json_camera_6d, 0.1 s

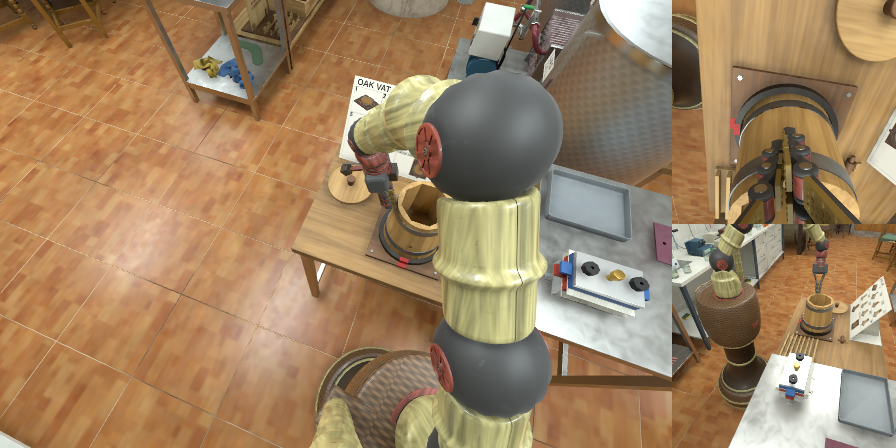R 150 -61 893, 30 46 84, 15 -89 43, 0. Base. Camera 1762, 0 -44 -90
{"arm": {"position": [0.150, -0.061, 0.893], "rotation": [-0.942, 0.005, 0.335, 0.148, -0.890, 0.432], "gripper": 0.000}, "base": [0.000, 0.000, 0.000]}

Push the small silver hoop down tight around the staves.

{"arm": {"position": [0.156, -0.076, 0.872], "rotation": [-0.960, 0.028, 0.280, 0.105, -0.887, 0.450], "gripper": 0.000}, "base": [0.000, 0.000, 0.000]}
